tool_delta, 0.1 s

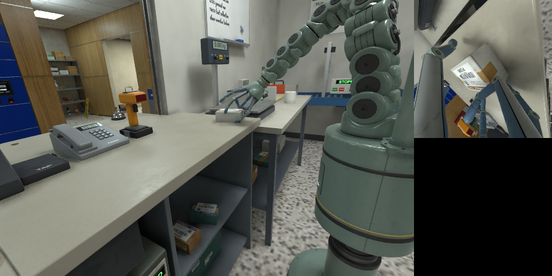R 122 210 982, -64 73 23, -34 0 -94, 129, tips 0 -101 190, -38 12 116, 32 45 192, -33 45 192, -95 -31 192. Camera 1167, -2 32 95, 100 6 0

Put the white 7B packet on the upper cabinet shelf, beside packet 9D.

R500500500500500500486t500512503i500500500m495493500r506492500l500500500
